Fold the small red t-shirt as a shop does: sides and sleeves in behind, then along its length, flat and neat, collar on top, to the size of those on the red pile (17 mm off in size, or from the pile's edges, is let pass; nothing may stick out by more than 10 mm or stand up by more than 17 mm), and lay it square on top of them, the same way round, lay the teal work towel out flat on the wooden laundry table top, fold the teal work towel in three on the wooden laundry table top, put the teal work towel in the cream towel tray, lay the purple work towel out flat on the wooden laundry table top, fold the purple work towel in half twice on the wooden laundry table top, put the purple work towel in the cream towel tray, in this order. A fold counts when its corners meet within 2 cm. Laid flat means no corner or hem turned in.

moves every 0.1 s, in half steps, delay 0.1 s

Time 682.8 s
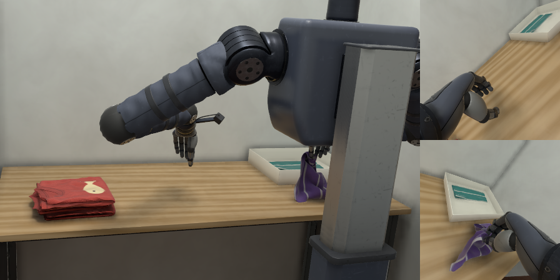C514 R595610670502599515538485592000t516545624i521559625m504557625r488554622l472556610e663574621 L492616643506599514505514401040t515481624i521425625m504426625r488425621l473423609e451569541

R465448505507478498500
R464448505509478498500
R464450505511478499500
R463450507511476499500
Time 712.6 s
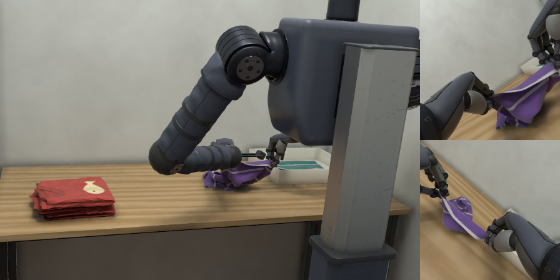C514 R565623682484598511453482587000t516546623i521559625m504556625r488554622l472556610e657550639 L522621672499575566513566426000t516463625i522451625m503451625r488453622l472451609e477590558

R478456529507498504500e489482511 L480446519492496498500
R478456529505500504500 L480448521494496498500
R478456527505500504500 L480446521494498498500e478468529
R478456527507498504500 L479446523492498498500e477464531
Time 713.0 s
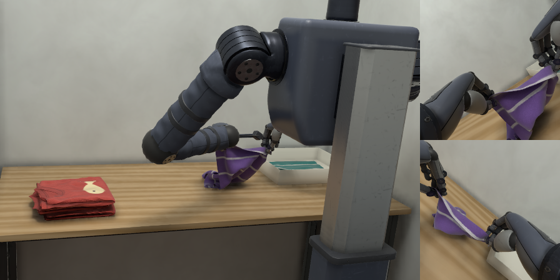C514 R560614689481597515453477585000t516546623i521559625m504556625r488554622l472556610e654546641 L518610676498578562516562423000t516463625i522451625m503451625r488453622l472451609e473584563

R480456528507498504500 L479448525492496500500e481466532
R481456526507500504500 L481448524494496500500e485470531
R481454526507500504500 L483446524494496498500e485468531
R482452526506500502500 L483446524494498498500
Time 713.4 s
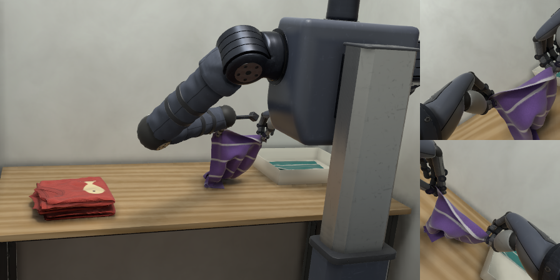C514 R555604695478595520453472583000t516546623i521559625m504556625r488554622l472556610e652542643 L513599682497581558519558420000t516463625i522451625m503451625r488453622l472451609e469577570

R485452525506500502500 L485446523494498498500
R485452525503500503500 L485446523494498498500
R485452523503500503500 L485446523494500498500
R485450525505500504500 L485446523494500498500
